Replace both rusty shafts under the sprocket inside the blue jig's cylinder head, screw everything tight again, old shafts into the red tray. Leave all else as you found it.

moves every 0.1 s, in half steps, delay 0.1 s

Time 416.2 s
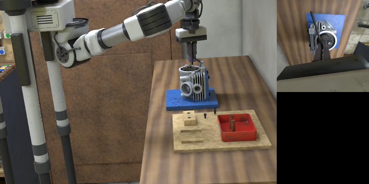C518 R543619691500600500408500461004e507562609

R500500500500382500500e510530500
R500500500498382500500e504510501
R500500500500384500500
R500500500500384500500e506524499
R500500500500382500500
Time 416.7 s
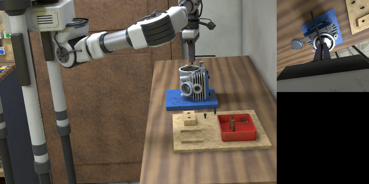C518 R543619691500600500481500402004e508567609

R500500500500382500500e507522504
R500500500500382500500
R500500500498382500500e506522501
R500500500500382500500
R500500500500384500500e504518501
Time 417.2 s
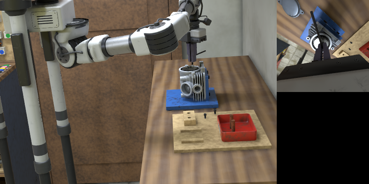C518 R543619691500600500586500448004e510576609

R500502500500384500500e500500500
R498500502500382500500e498496498
R500500502500382500500e496482499
R500500500500382500500e498490500
R500500498500382500500
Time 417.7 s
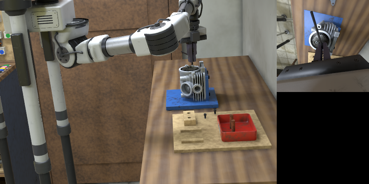C518 R543619691500600500585500553004e510574609

R500500500500382500500e502508500
R500500500500382500500e496484499
R500498500500382500500e498492500
R500500500500382500500
R500500500500382500500e500498500
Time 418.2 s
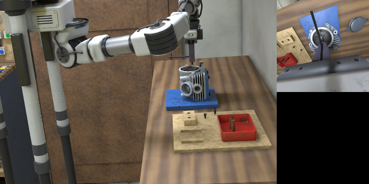C518 R543619691500600500491500600004e511576610

R500500500500390500500e496482499
R500500500500432500500
R500506500502476500500
R500508500
R500508500500500500500
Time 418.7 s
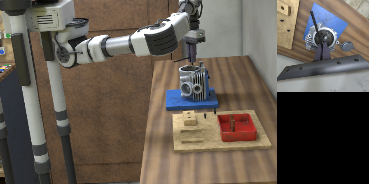C518 R543620691500600500442500582004e510575609

R500506500
hold
hold
R500500500500548500500e498484502
R500500500500596500500
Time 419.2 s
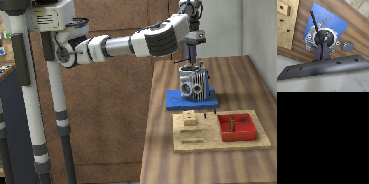C518 R543620691500600500454500589004e510574609

R500500500500614500500e494476499
R500500500500614500500e494472501
R500500500500614500500
R500500500500614500500e493472503
R500500500500614502500
